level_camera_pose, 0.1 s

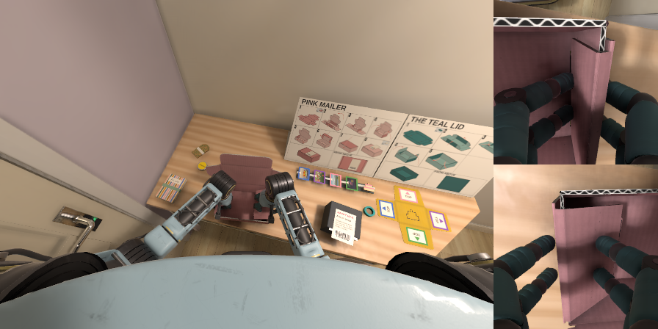R 81 713 219, -6 100 1, -99 -6 11, 37, tips 19 -27 131, 19 27 130, -19 26 130, -19 -27 131. L -116 753 244, -18 98 2, -98 -18 9, 3, tips 19 12 129, 19 -8 128, -19 -8 128, -19 12 129. Base. Head 0 60. Camera 775, 0 86 50, 100 0 0
R520678305494600501401494511037t500500500i500500500m500500500r500500500 L471688311482598502402482509003t500500500i500500500m500500500r500500500 B500500500 E500500

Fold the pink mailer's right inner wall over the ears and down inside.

R520683305499600500401499511037t499500500i500501500m500501500 L470691310482598501402482509000t500491496i500514494m500514494r500485493
